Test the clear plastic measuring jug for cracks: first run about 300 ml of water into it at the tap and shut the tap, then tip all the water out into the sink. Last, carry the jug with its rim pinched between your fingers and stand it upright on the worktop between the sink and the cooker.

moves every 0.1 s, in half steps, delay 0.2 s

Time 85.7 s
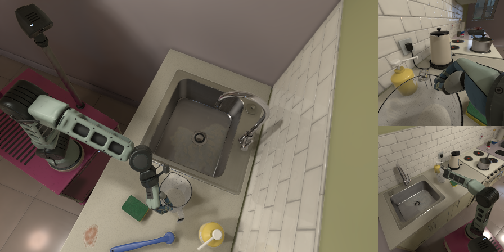C564 R507729275567571477473494404000t513534604i519544606m504544605r490540602l477541592e386680350

Rr502492496
hold
hold
hold
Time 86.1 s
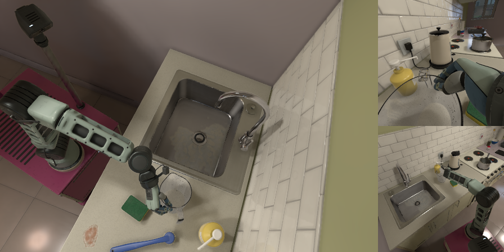C564 R507729274567571478473495404000t513534604i519544606m504544605r489540602l477541592e386680350

hold
R499498504
Rt500529485r502491495
hold
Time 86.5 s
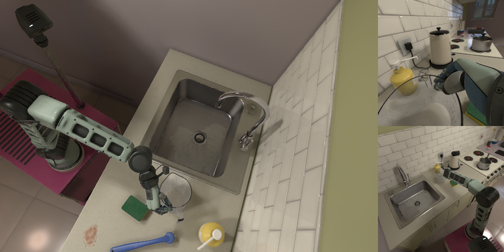C564 R507729274567571478473495404000t513534604i519544606m504544605r489540602l477541592e386680350

hold
R493518501508500497500
R490536501518500496500
R493536501516500496500t500530484m499499500r504492495
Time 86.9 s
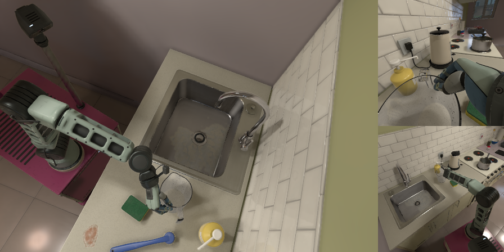C564 R507730275567571478473496404000t513533605i519543606m504543605r488538601l477541592e386680350

R496528501507500499500
R499516501
R499508501
R499506501
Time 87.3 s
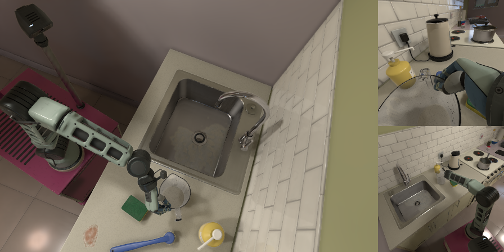C564 R506737275568571484473505404000t513533605i519543606m503544605r488537601l477541592e386680349

hold
hold
R499500501
R500496503t499523489i497487494r503494497
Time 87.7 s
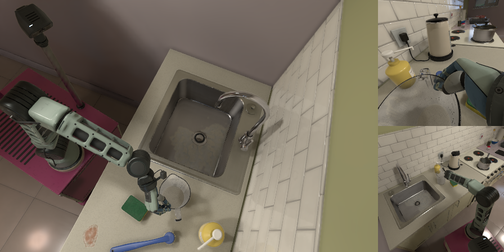C564 R506738275569571484473505404000t513533605i519543606m503544605r489537601l477541592e386680349

R500496503t499508497i499495498r501498499
R499496501t500499500i501501500m500501500r500501500l500501500
Rt500498500i501502500m500502500r499502500l500503500
Rt500497500i501504500m500504500r499502499l499504500
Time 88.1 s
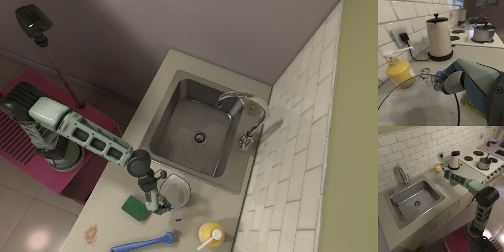C564 R506737275568571484473505404000t513532605i518544606m503544605r489538601l477541592e386680349

Rt500496500i500505500m500505500r500502499l499504500
Rt500491499i500510500m500509500r499513501l499512500
Rt500494499i499507499r500511501
Rr500510501
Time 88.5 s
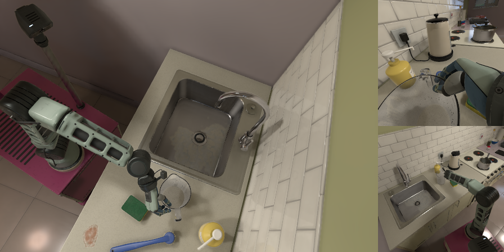C564 R506737275568571484473505404007t513528605i519549606m503548605r488540600l476545592e386680349

Rt499500500i499501500r501507501l501505500
R499494501t499497500i500504500m500505500r501508501l501507500
R496470501t499488500i500512500m500513500r501515501l499513501
R493444501t500485500i500516500m500513500l500514500
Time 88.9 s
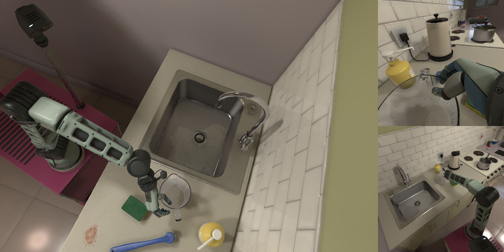C564 R506737275568571484473505404019t513524604i518555605m503554605r488553602l476555592e386680349

R487428504m500512500r501510500l501510500
R482424507r500507500l501506499
R472416509
R463412509r500503500l500502500
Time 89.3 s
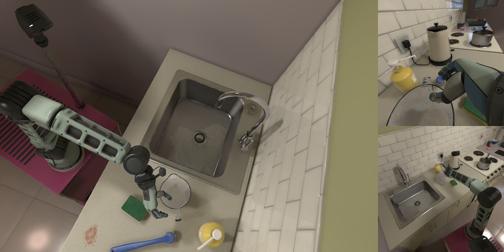C564 R504725275568571484473505404047t512510604i518570605m503569605r489567602l477570592e383680349

R462414510
R468428510
R476450507
R484466504
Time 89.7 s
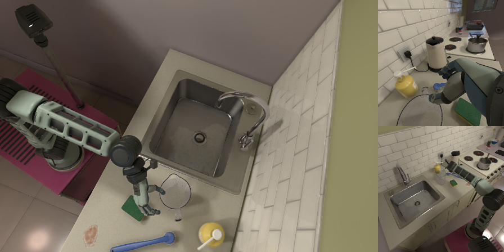C564 R497708277568571484473505404050t513508604i518571605m503570605r489571602l477573592e375678350

R493484501
hold
R499498501
hold
